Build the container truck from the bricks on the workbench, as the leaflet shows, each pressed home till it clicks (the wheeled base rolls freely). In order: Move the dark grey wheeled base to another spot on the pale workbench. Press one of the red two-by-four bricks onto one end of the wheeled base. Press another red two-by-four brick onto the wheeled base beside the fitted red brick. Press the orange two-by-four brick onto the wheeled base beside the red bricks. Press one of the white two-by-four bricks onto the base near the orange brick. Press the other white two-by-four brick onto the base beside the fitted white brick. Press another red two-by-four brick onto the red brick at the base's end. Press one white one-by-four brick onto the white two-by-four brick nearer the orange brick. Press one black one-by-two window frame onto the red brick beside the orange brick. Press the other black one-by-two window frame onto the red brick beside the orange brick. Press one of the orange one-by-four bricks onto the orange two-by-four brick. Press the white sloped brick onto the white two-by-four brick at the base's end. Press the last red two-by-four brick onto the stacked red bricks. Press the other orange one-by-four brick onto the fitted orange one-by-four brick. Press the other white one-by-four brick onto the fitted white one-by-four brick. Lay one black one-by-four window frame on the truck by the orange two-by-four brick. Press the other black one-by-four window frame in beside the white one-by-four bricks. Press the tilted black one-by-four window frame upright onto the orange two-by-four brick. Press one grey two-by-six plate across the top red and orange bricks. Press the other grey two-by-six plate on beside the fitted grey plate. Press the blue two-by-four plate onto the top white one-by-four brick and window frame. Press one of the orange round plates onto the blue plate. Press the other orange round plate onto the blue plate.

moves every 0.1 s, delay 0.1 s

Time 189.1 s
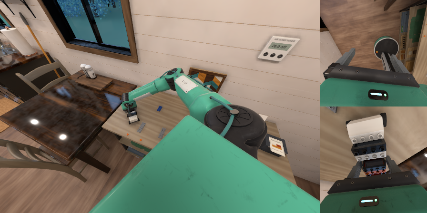C549 R436683398487595528408499461073e524584373 L376577222500600501570499571110e375539131 E454549

R501484499
R501473500
R501470501
R501474499500499500508
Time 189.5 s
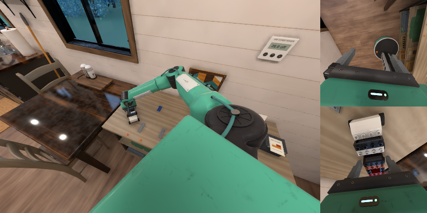C549 R436677398487595528408499461073e525581374 L376577222500600501570499571110e375539131 E454549

R504481494498494499500
R510488487495488497523
R521501473492481494500e514493503
R531513460490476492513e517497502
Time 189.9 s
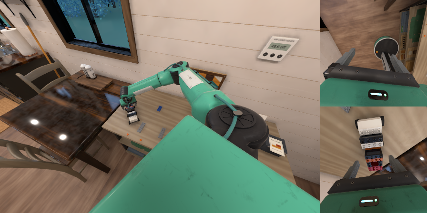C549 R438669395486596524412499453097e530576376 L376577222500600501570499571110e375539131 E454549

R535520454489473491500
R535523455490473490500
R533527459493474490500
R528528464495476492500
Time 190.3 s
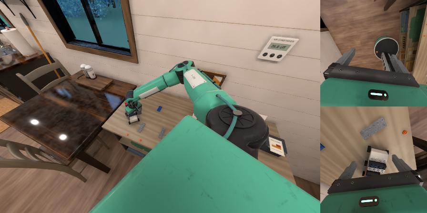C549 R451676378493600506436500423110e536577376 L376577222500600501570499571110e374539131 E454549

R521526474497481495500
R514521483499488498500
R508513491499494500500
R503504497
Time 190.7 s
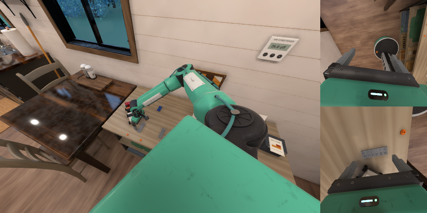C549 R461687366500600500460500408110e537581375 L376577222500600501570499571110e374539131 E454549

hold
hold
R501511499500501500500
R502522499
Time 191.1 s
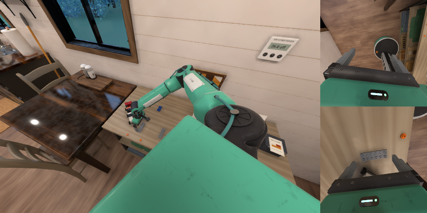C549 R461689365500600500462499408110e537582375 L376577222500600501570499571110e374539131 E454549

R502523499501501500500
R501517499
R501509499
R501502500500500500500
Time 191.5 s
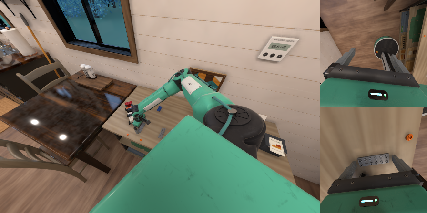C549 R461698365500600500460500408110e535587374 L376577222500600501570499571110e374539131 E454549

hold
R501500500500500500472
hold
hold
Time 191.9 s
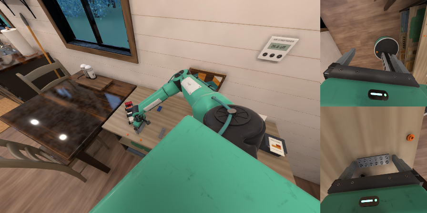C549 R461698365500600500460500408105e535587374 L376577222500600501570499571110e374539131 E454549

hold
hold
hold
R500481501
R499463502500503500500e506478507
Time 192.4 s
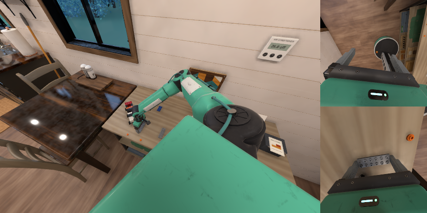C549 R462698365500600500460500408095e535587374 L376577222500600501570499571110e374539131 E454549

R497455504500513500500
R496458506500523500500
R493463510500530500500
R491469512500533500500
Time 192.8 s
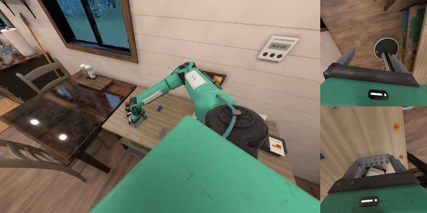C549 R460679367500600500439500420095e539578376 L376576222500600501570499571110e374539131 E454549

R489475515500533500500
R487479516500533500500
R485483518500533500500
R485487520500533501500e487497500
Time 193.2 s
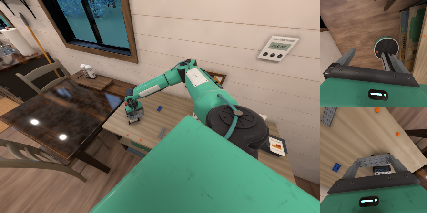C549 R453668375501600499406501466095e537574377 L376576222500600501570499571110e374539131 E454549

R485492520500533501500
R484494520501533500500
R484497521501533500500
R483499521501533501500
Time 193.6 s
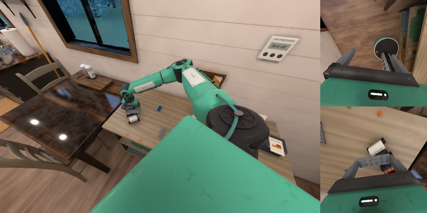C549 R447666383501600499400501509095e533574377 L376576222500600501570499571110e374539131 E454549

R483500522500533501500
R483501522500533500500
R483502522501533500500
R482502523501533501500
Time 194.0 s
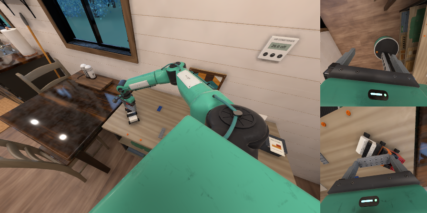C549 R439666393501600498417501556095e524577375 L376576222500600501570499571110e374539131 E454549

R481504525501533501500
R482507525501530500500
R485510520501524500500
R489511514501516500500
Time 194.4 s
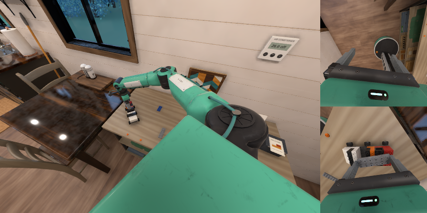C549 R431669404500600498452502588095e513581371 L376576222500600501570499571110e375539131 E454549

R495507507501508500500
hold
hold
hold
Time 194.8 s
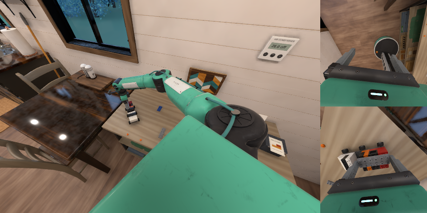C549 R428672406500600499462501593095e506584368 L376577222500600501570499571110e375539131 E454549

R502503500499499502500
R502507500
R502507500499500501500
R501505499
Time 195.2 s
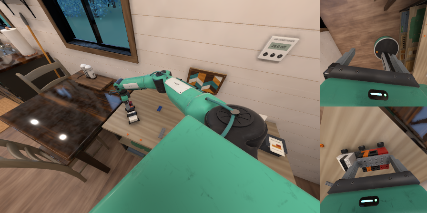C549 R429674407499600498462501592095e507585368 L376576222500600501570499571110e375539131 E454549

R501507499
R502510499
R502513498
R502517498
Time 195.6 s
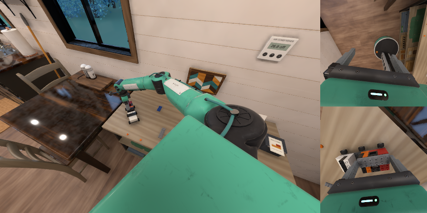C549 R428675408498600498462501592095e505586368 L376577222500600501570499571110e374539132 E454549

hold
hold
hold
hold
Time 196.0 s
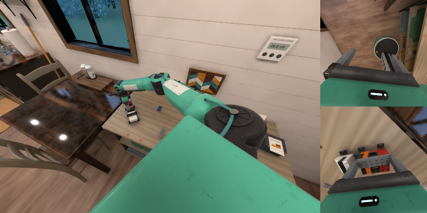C549 R428677408498600498462501592096e504587367 L376577223500600501570499571110e374539132 E454549

hold
hold
hold
hold
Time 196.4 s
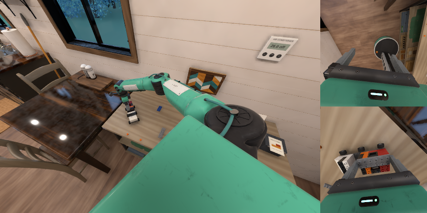C549 R428677408498600498462501592095e504587367 L376577223500600501570499571110e374539132 E454549

R502505498
R503500498499499500510
R502499498
hold
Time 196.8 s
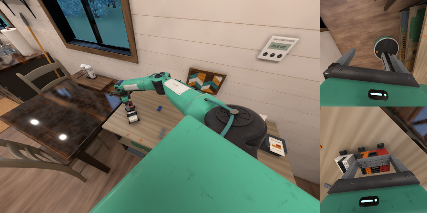C549 R428677407498600498461501592105e506587367 L376577222500600501570499571110e375539131 E454549

hold
hold
hold
R502498500
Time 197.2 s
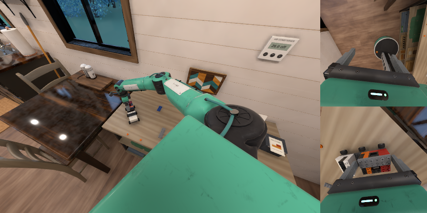C549 R428676406498600498461502592105e506587367 L376576222500600501570499571110e375539131 E454549

R501489500
R501481501
R501485501502501499500
R501494501503501498500
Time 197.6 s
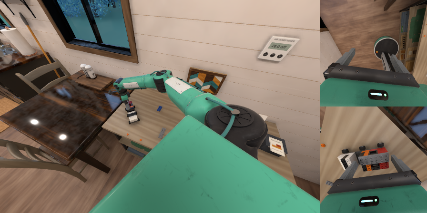C549 R428671407499600499462501592105e507583369 L376576222500600501570499571110e375539131 E454549

hold
hold
hold
R502499500500500500460
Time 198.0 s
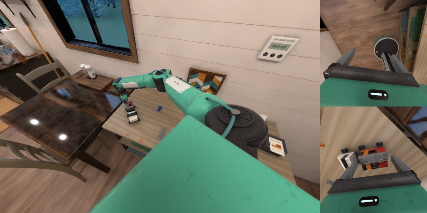C549 R428671407500600500462500592105e507583368 L376576222500600501570499571110e375539131 E454549

R502499500500500500460
R501499500500500500460
R501500499500500500460
R501500499500500500460
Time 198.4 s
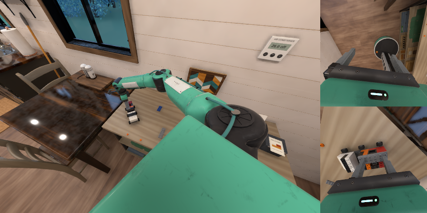C549 R428671407500600500462500592046e506583368 L376576222500600501570499571110e375539131 E454549

R502499500500500501465
hold
hold
hold
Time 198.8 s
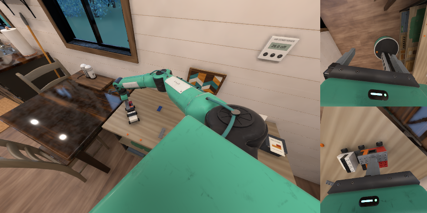C549 R428671407500600500462500592000e507583369 L376576222500600501570499571110e375539131 E454549

hold
R501502499
R501506499
R501510499
R501512500
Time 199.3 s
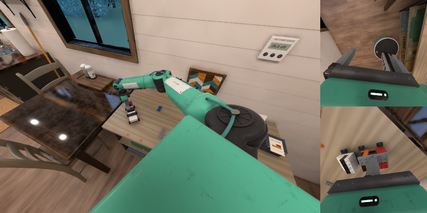C549 R428673407499600500462500592000e506584368 L376576222500600501570499571110e375539131 E454549

R502515499
R503520498
hold
R503521499
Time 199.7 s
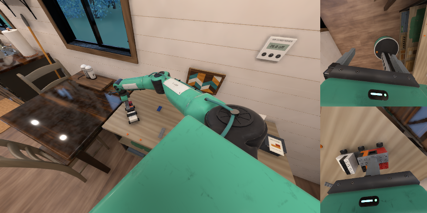C549 R427674409499600500462499592000e504586369 L375577223500600501570499571110e374539133 E454549

hold
hold
hold
R503510497
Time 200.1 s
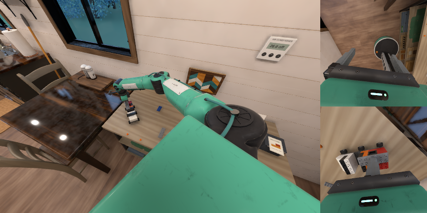C549 R427674409499600500462499592000e503586368 L375577223500600501570499571110e373539133 E454549

R503500497
R502493499e503491504
R502487499
R502481498
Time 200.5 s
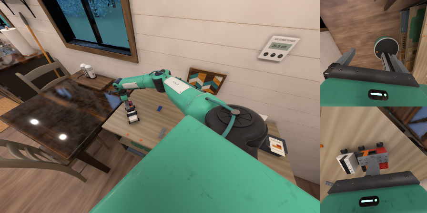C549 R428672407500600500462500592000e506584367 L376577222501600500570499571110e375539131 E454549

R504483498500501500510
R506488496500502500509
R512495492500505500523
R530501480500509500500
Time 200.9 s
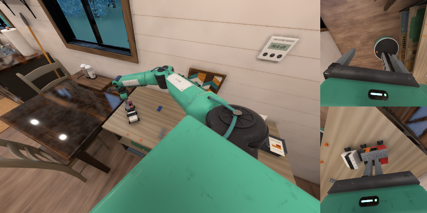C549 R430666406500600500464500593009e509580371 L376577222500600501570499571110e375539131 E454549

R549504467500512500540
R559507459500514501527
R561509457499515501536
R557512459499516500500
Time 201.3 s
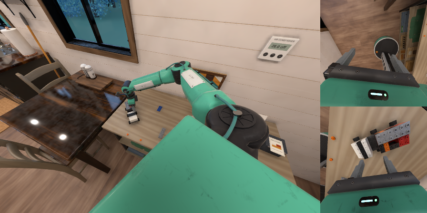C549 R450669391499600501482499598069e531576376 L376576222500600501570499571110e374539131 E454549

R554515461499517500530
R551515463499518500500e542500497
R552514464499517500500e540500495
R553515462500517500500e540501493
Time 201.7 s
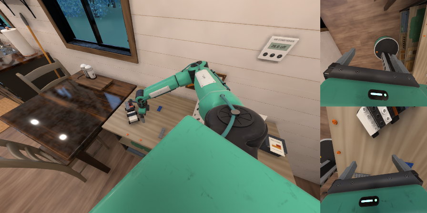C549 R473675375500600500508500600110e553576376 L376577222500600501570499571110e374539131 E454549

R552516462500516500500e538501492
R550517464499515500500
R548519466499514500500
R538519473500510500500
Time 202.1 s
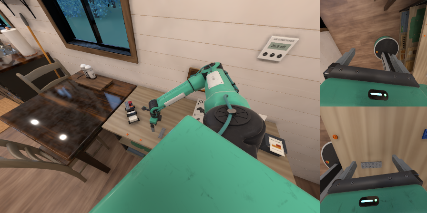C549 R494682359499600500531500595110e570577372 L376576222500600501570499571110e374539131 E454549

R527519480500506500500
R515513489500503500500
R505505496
R501500499
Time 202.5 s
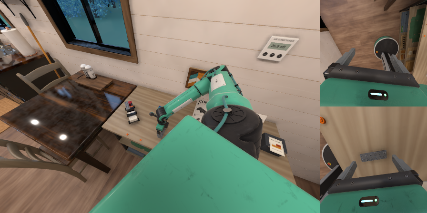C549 R504688352499600500539500592110e577579369 L376576223500600501570499571110e374539131 E454549

hold
R501500500
R501509499
R501520498499501499500
R501522498
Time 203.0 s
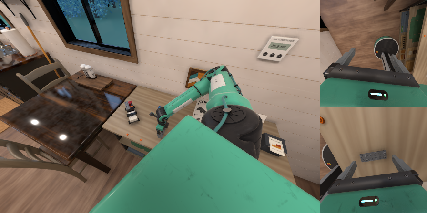C549 R504690353499600500539500592110e577580369 L376577223500600501570499571110e374539131 E454549

R501517500500500500500e490506502
R501510499
R500503499
hold
